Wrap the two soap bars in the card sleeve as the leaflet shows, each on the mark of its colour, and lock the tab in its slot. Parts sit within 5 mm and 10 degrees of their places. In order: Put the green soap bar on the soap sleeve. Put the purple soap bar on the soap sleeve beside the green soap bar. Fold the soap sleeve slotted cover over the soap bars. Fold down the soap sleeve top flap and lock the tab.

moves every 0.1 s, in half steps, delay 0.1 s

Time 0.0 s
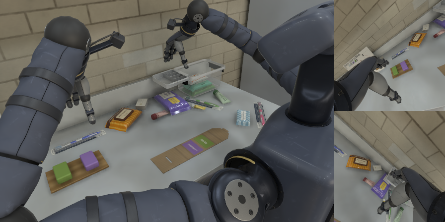C532 R500581469500600500435500576096t515488623i521606624m504606625r487607622l472604602e585574463 L440573369500600500565500424096t515512623i521394624m504394625r487393622l472396602e443569284

hold
B495500497
B483500489
B467501480
R512494492 L510494494 B454501472
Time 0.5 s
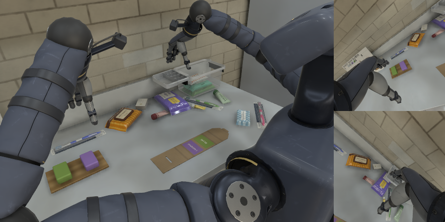C532 R505582467501600500437501577096t515488623i521606624m504606625r487607622l472604602e588574461 L442574369501600499563499423096t515512623i521394624m504394625r487393622l472396602e444569283

B448501469
R508494493 B449501468
B456501472
B468501480
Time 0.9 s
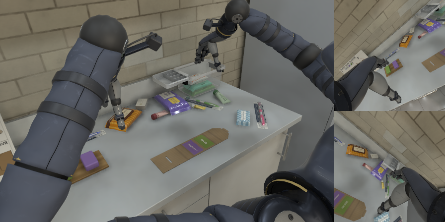C532 R533580454500600500444499583096t515488623i521606624m504606625r487607622l472604602e612574442 L462572362500600500556500417096t515512623i521394624m504394625r487393622l472396602e453569278

B484500491
R494504505 L495504504
hold
hold
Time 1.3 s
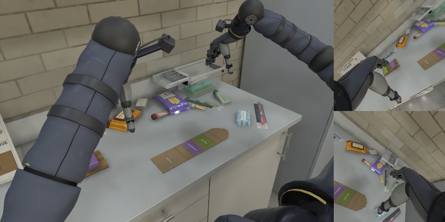C532 R539581451500600500446500584096t515488623i521606624m504606625r487607622l472604602e622574434 L466573360500600500554500416096t515512623i521394624m504394625r487393622l472396602e456569276

hold
hold
L502498499
hold
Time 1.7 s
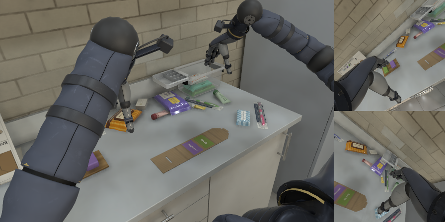C532 R539581451500600500446500584096t515488623i521606624m504606625r487607622l472604602e621574434 L466573360500600500554500416096t515512623i521394624m504394625r487393622l472396602e456569276

hold
hold
hold
R500500497
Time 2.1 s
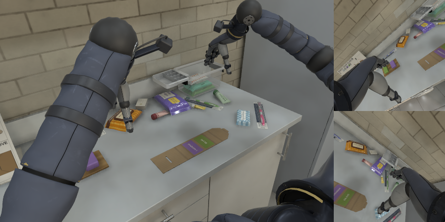C532 R538581451500600500446500584096t515488623i521606624m504606625r487607622l472604602e622574434 L465573360500600500554500416096t515512623i521394624m504394625r487393622l472396602e456569276

R496502495497500503500
R491504492492500507500e506500500
R487506485489498509500e508498501
R484506479485498513500e511498501
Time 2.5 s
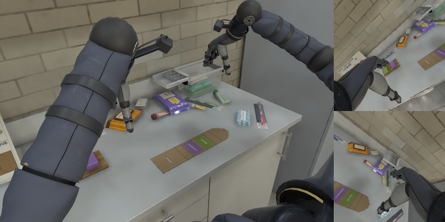C532 R537582450497600496446501584096t515488623i521606624m504606625r487607622l472604602e622574434 L465573360500600500554500416096t515512623i521394624m504394625r487393622l472396602e456569276

R481508472480500517500e514500501
R475508466474500522500e517500501
R473506460469500525500e517500501
R472504453461502526500e521496500
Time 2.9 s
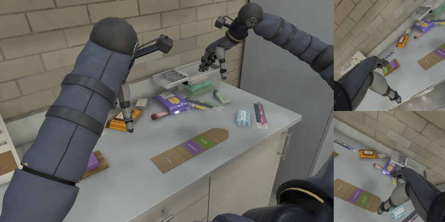C532 R532583443483597480445507583096t515488623i521606624m504606625r487607622l472604602e625573434 L465573360500600500554500416096t515512623i521394624m504394625r487393622l472396602e456569276

R474500446454506527500e521498500
R474492443447508528500e524500500
R474484440438512530500e528498499
R478476442433516529500e533494498
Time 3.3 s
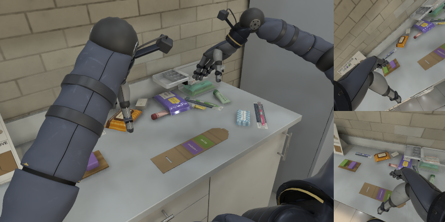C532 R525582429463578450445526580096t515488623i521606624m504606625r487607622l472604602e629573434 L465573360500600500554500416096t515512623i521394624m504394625r487393622l472396602e456569276

R482466446424520529500e533496498
R485456455415522527500e533500498
R485448468408526525500e533502498
R488440486402530522500e534502497
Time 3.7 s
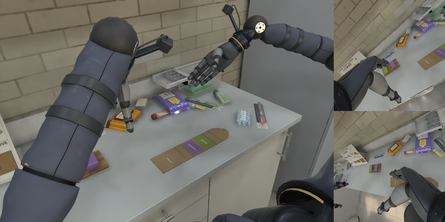C532 R520572417441530425448558563096t515488623i521606624m504606625r487607622l472604602e636572434 L465573360500600500554500416096t515512623i521394624m504394625r487393622l472396602e456569276

R494436505394534518500e536502495
R500430524387534516500e536504495
R503430543381534513500e530500495
R507438560376534510500e527500495
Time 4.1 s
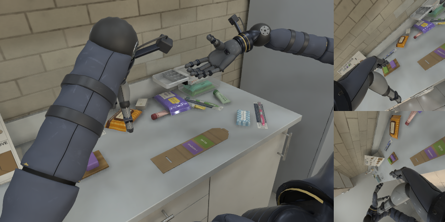C532 R518555421424464446449584516096t515488623i521606624m504606625r487607622l472604602e643572433 L465573360500600500554500416096t515512623i521394624m504394625r487393622l472396602e456569276

R513454576372534508500e529500493
R518474591372534508500e529502493
R524496601372534508500e529504493
R531518603370532510500
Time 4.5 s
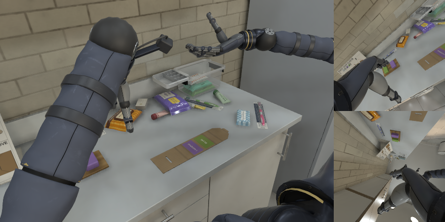C532 R521546441422440518439564454096t515488623i521606624m504606625r487607622l472604602e650572432 L465573360500600500554500416096t515512623i521394624m504394625r487393622l472396602e456569276

R538540602372532511500
R545560594376534510500
R548574580380536509500
R552588566384538511500
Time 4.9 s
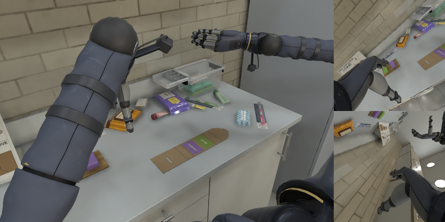C532 R530557465439483577421502438096t515488623i521606624m504606625r487607622l472604602e656573430 L465573360500600500554500416096t515512623i521394624m504394625r487393622l472396602e456569276

R555600553387540511500
R562610544392544510500
R566612530399546509500e522504492
R567610513407546506500e523502490
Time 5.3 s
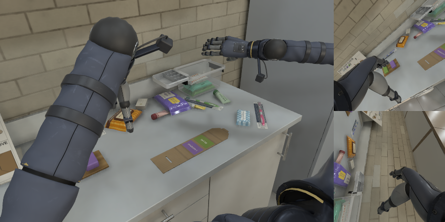C532 R544582476464548580410459484096t515488623i521606624m504606625r487607622l472604602e661574428 L465573360500600500554500416096t515512623i521394624m504394625r487393622l472396602e456569276

R568604502415548503500e519502491
R567600492422548499500e518504493
R562588486432546498500e516504494
R557578480441542499500e513502494
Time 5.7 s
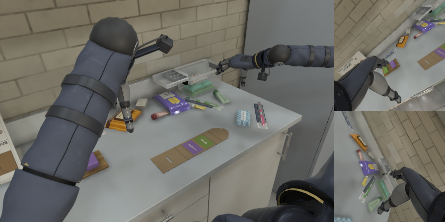C532 R559606474485588545416464541096t515488623i521606624m504606625r487607622l472604602e665575426 L465573360500600500554500416096t515512623i521394624m504394625r487393622l472396602e456569276

R550564475449536497500
R543550476459530496500
R534538478468524496500
R524528482475520495500
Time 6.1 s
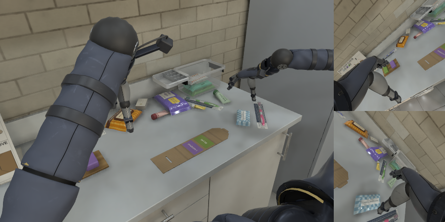C532 R570620468494599514430486570096t515488623i521606624m504606625r487607622l472604602e668576425 L465573360500600500554500416096t515512623i521394624m504394625r487393622l472396602e456569276

R516518488483514496500
R508508493
hold
hold
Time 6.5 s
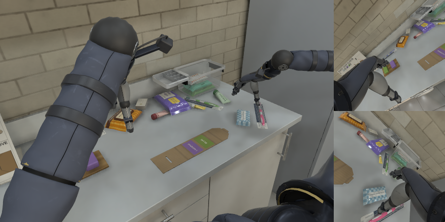C532 R573624465496600504436495577096t515488623i521606624m504606625r487607622l472604602e669577425 L465573360500600500554500416096t515512623i521394624m504394625r487393622l472396602e456569276

hold
L471526512t500499500i500503501r500505500l500503502
L442552524t500490503i500505502m500503501
L427564529t500497501i500502501m500503500r500503500l500502501
L427564529500498500500t500488502i500505501r500501500l500501501
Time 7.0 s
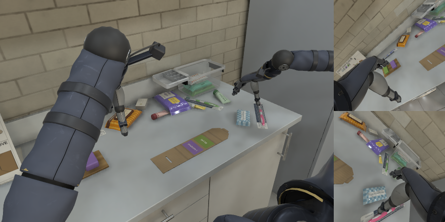C532 R573623465496600504436494577096t515488623i521606624m504606625r487607622l472604602e669577425 L459578363500600500554500416096t515510624i521397625m504394625r488397622l472398604e456572275

L430564529t500477502i500511502m500505500
L431562531t500499500i500501500m500501500
L430562529t500511498i500496499m500501500
L430562529501498502500
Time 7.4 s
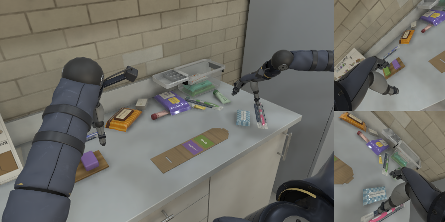C532 R573623465496600504436494577096t515488623i521606624m504606625r487607622l472604602e669577425 L444592370500600499554499416075t515492627i521405627m504399626r488398622l472399604e455577276

R500500500 L430562529e496510511
L430562529
L431560531
L431562531
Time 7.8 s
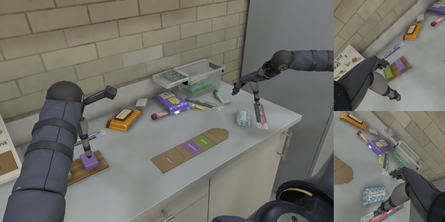C532 R573623465496600504436494577096t515488623i521606624m504606625r487607622l472604602e669577425 L429606376500600499555499416094t515508624i521399626m504399625r488398622l472399604e454580279

L430562529503498500500
L430562529
L431562531
L430562532
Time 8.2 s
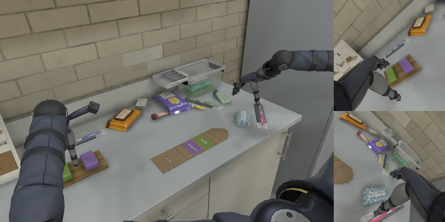C532 R573623466496600504436494577096t515488623i521606624m504606625r487607622l472604602e669577425 L413620382501600500556499417094t515508624i521399626m504399625r488398622l472399604e452583287

L430562532501498502500
L436556530e501514562
L460534519
L487510506
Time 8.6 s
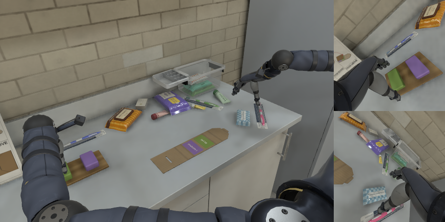C532 R573623466496600504436494577096t515488623i521606624m504606625r487607622l472604602e669577425 L399633389501600500556499417094t515508624i521399626m504399625r488398622l472399604e452587300

hold
hold
hold
hold
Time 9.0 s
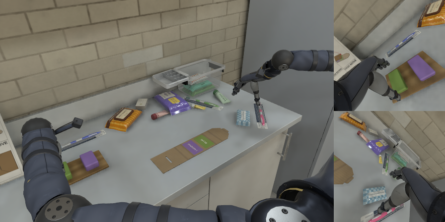C532 R573623465496600504436494577096t515488623i521606624m504606625r487607622l472604602e669577425 L397635389500600500556500417094t515508624i521399626m504399625r488398622l472399604e452588302

L503520500
L506538498500498500500
L506548498
L507546499
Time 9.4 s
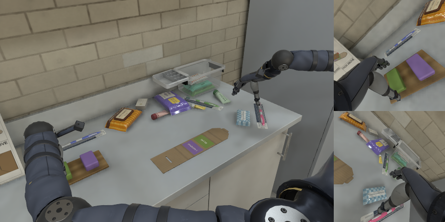C532 R573624466496600504436494577096t515488623i521606624m504606625r487607622l472604602e669577425 L397639389500600500557500418094t515508624i521399626m504399625r488398622l472399604e452589301

L504530499
hold
hold
Lt500495500i500504500m500504500r500504500l500501501
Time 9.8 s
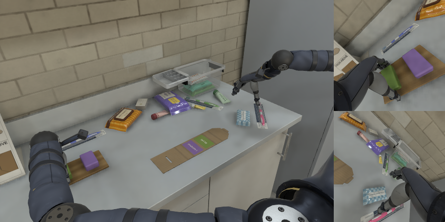C532 R573623466496600504436494577096t515488623i521606624m504606625r487607622l472604602e669577425 L398645389500600500557500418094t515508624i521399626m504399625r488398622l472399604e452592300

Lt500488500i500512500m500512500r500512500l501507503
Lt500488500r500512500l501508504
Lt500498500i500499500m500500499r500505500l500505502
Lt500493501i500500501m500498500r500501500l499501501
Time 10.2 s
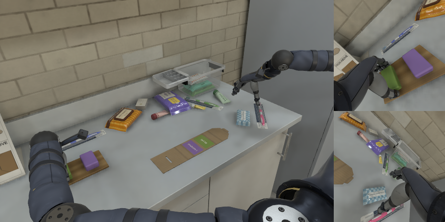C532 R573624466496600504436494577096t515488623i521606624m504606625r487607622l472604602e669577425 L398645389500600500557500418075t515499624i521409626m504409626r488409622l473407608e452592300

Lt500485501i500505501m500501500r500502500
Lt500482500i500509500m500504500
Lt500484500
Lt500483500i500510500m500505500l500501500
Lt500483499r500504500
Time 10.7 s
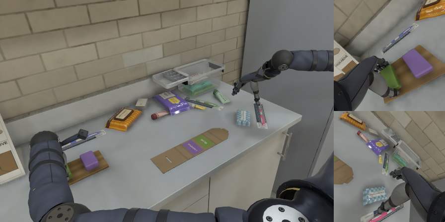C532 R573623466496600504436494577096t515488623i521606624m504606625r487607622l472604602e669577425 L398645389500600500557500418074t516496625i521408626m504407625r487408621l472409609e452592300

Lm500505500
L500494500t500482499
L501468502
L504440502
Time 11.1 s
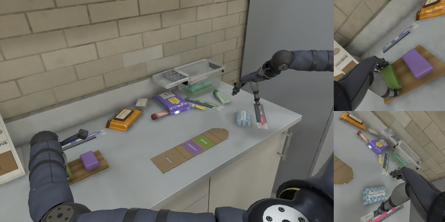C532 R573624466496600504436494577096t515488623i521606624m504606625r487607622l472604602e669577425 L398645389500600500557500418073t516496625i521408626m504408625r487408621l473414610e452592300

L521436506
L542452511
L567472522e499480490
L587490527e499484490
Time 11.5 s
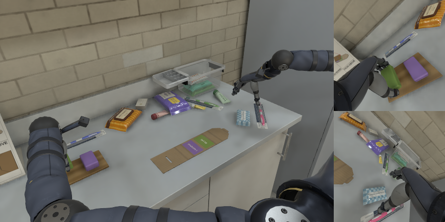C532 R573623466496600504436494577096t515488623i521606624m504606625r487607622l472604602e669577425 L403633391500600500557500418073t516496625i521408626m504408625r487408621l473414610e452588299

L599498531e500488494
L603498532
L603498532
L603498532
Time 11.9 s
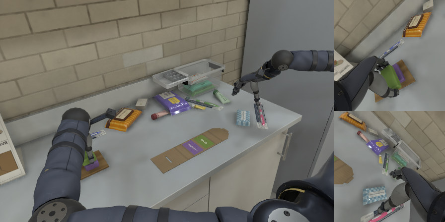C532 R573624466497600504436495577096t515488623i521606624m504606625r487607622l472604602e669577425 L423632397500600500557500418073t516496625i521408626m504408625r487408621l473414610e452585297

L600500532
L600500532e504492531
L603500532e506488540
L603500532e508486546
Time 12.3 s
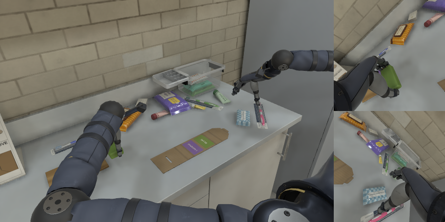C532 R573623466497600504436494577096t515488623i521606624m504606625r487607622l472604602e669577425 L445632404500600500557500418073t516496625i521408626m504408625r487408621l473414610e453584303

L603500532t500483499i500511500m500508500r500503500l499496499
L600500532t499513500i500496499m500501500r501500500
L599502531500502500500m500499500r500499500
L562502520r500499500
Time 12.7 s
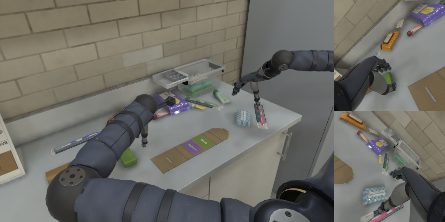C532 R573624466497600504436494577096t515488623i521606624m504606625r487607622l472604602e669577425 L467632411500600500557501418048t515480624i521419626m504415625r488412621l473411609e455582314

hold
L499498498i500499500
L497500497t500501500m500499500l500499500
L479504494500502500500t501509500i500491500m500491500r500491500l500492497
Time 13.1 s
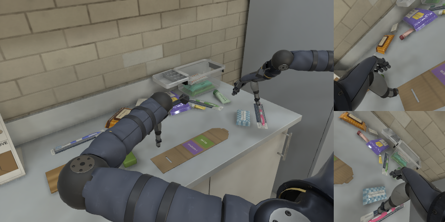C532 R573623466496600504436494577096t515488623i521606624m504606625r487607622l472604602e669577425 L475632414499600500556501417067t514494624i521412625m504412625r488411621l472410609e456582318

L450508488500504500500t501513500i500490501m500487500r500489500
L430510481500506500500m500489500r500490500l500492497
L425510478500506500500i500494500r500495500l500494497
L428512478500506500500
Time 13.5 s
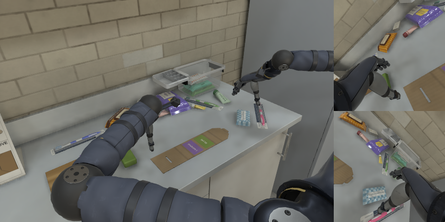C532 R573624466496600504436494577096t515488623i521606624m504606625r487607622l472604602e669577425 L466634411499600500554501416090t515506624i521402626m504400625r488401622l472403606e454583313

L430510481500506500500r500499500e493504461
L451506487500504500500
L479502494500502500500
hold
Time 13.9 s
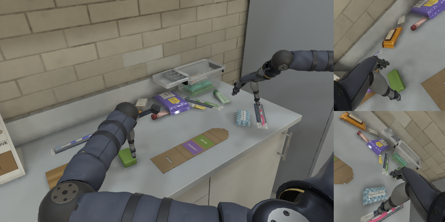C532 R573624466496600504436494577096t515488623i521606624m504606625r487607622l472604602e669577425 L452636407500600500551500414094t515507624i521398626m504399625r487399622l472399604e453585306

hold
L500522500
L500544500
L500556500
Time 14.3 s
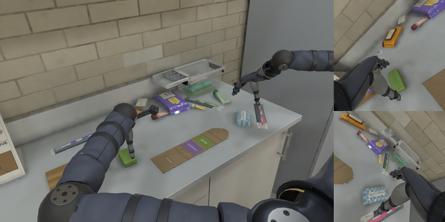C532 R573623466496600504436494577096t515488623i521606624m504606625r487607622l472604602e669577425 L452637407500600500550500414094t515507624i521398626m504399625r487399622l472399604e453586306

L500550500
L502532499
hold
hold
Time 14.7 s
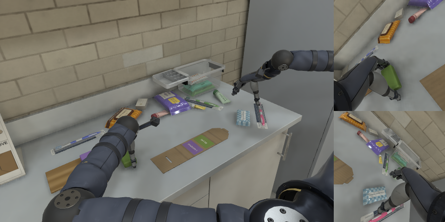C532 R573624466496600504436494577096t515488623i521606624m504606625r487607622l472604602e669577425 L452647407500600500550500414094t515507624i521398626m504399625r487399622l472399604e453590306

Lt500496500i500502500m500504500r500504500l500501501
Lt500488500i500510500m500512500r500512500l500507503
Lt499488500i500511500m500512500r500512500l500508504
Lt499496500i500509499m500505500r500505500
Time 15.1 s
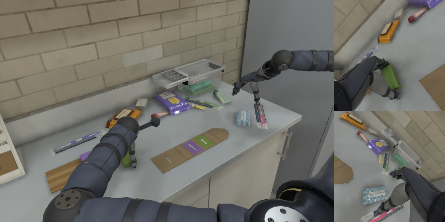C532 R573623466496600504436494577096t515488623i521606624m504606625r487607622l472604602e669577425 L452647407500600500550500414084t516502625i521403626m504404625r488404622l472401605e453590306

Lt499501500i500499500m500498500l500503501
Lt500491501i500499500m500501500l500503501
Lt501482501i500503501m500504500r500502500
Lt501478500i500509501m500506500
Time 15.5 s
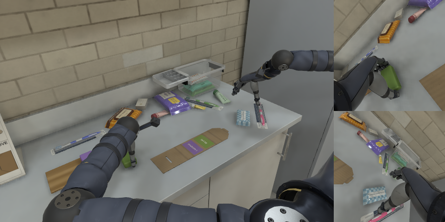C532 R573623466496600504436494577096t515488623i521606624m504606625r487607622l472604602e669577425 L452647407500600500550500414077t515499625i521407626m504408625r487408622l473409609e453590306

Lt500481499m500507499
Li500510500r500504500
hold
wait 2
L500468500
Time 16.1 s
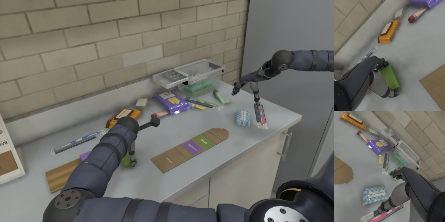C532 R573624466496600504436494577096t515488623i521606624m504606625r487607622l472604602e669577425 L452647407500600500550500414073t516496625i521408625m504408625r487408622l473410609e453590306

L504438502
L521434506e502468506
L543450513500498500500
L569470522
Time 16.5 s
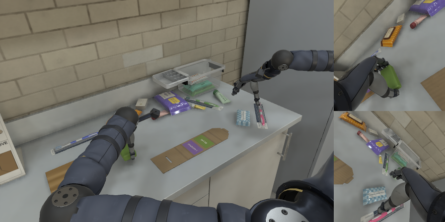C532 R573623466497600504436494577096t515488623i521606624m504606625r487607622l472604602e669577425 L453638408500600500550500414073t516496625i521408625m504408625r487408622l473410609e453586306

L592486529500498500500t498481499i500508501r501504500
L603494532e517488562
L603498532500498500500e521488567
L603498532e524492567
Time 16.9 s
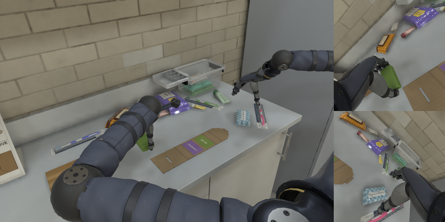C532 R573624466497600504436494577096t515488623i521606624m504606625r487607622l472604602e669577425 L472634413500600500552500415073t515496625i521408626m504408625r488408621l473410609e455583316

L604496531499498498500e529490570
L604496531499498498500e536490575
L603496532500498500500e542490575
L603496532500498500500e547492575
